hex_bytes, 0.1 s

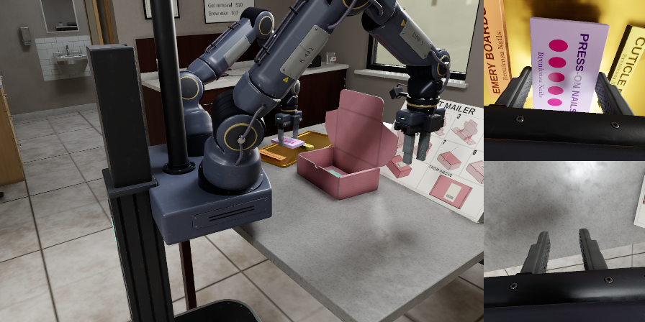R 412 343 843, 0 100 0, 91 0 42, 35. L 174 495 1446, 0 100 0, 76 0 66, 74. Base. Camera 545, -1 37 93, 100 4 0

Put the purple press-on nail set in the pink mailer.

800800800800800800ADA7B57CA7307FE7FF871587800800800
